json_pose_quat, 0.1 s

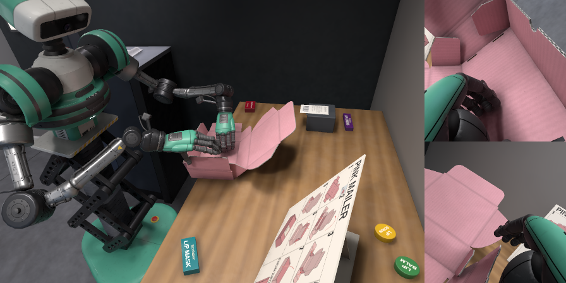R 532 -49 151, 38 32 -86, 83 30 48, 94, tips 15 -8 124, 21 101 126, 4 101 125, -12 102 122, -28 101 104. L 517 182 19, 0 4 -100, -22 97 4, 47, tips 15 -16 124, 21 -78 125, 5 -78 125, -13 -79 121, -27 -81 109. Base. Camera 822 -647 649, -32 76 -57, 94 33 -9
{"right": {"position": [0.532, -0.049, 0.151], "rotation": [0.072, 0.537, 0.803, 0.250], "gripper": 0.094, "thumb": [0.015, -0.008, 0.124], "index": [0.021, 0.101, 0.126], "middle": [0.004, 0.101, 0.125], "ring": [-0.012, 0.102, 0.122], "little": [-0.028, 0.101, 0.104]}, "left": {"position": [0.517, 0.182, 0.019], "rotation": [0.004, -0.113, 0.993, 0.018], "gripper": 0.047, "thumb": [0.015, -0.016, 0.124], "index": [0.021, -0.078, 0.125], "middle": [0.005, -0.078, 0.125], "ring": [-0.013, -0.079, 0.121], "little": [-0.027, -0.081, 0.109]}, "base": [0.000, 0.000, 0.000]}

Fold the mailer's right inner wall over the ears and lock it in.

{"right": {"position": [0.532, -0.028, 0.153], "rotation": [0.067, 0.618, 0.745, 0.241], "gripper": 0.093, "thumb": [0.016, -0.008, 0.124]}, "left": {"position": [0.511, 0.186, -0.003], "rotation": [-0.006, -0.109, 0.993, 0.044], "index": [0.024, -0.077, 0.126], "middle": [0.004, -0.078, 0.125], "little": [-0.028, -0.080, 0.109]}}
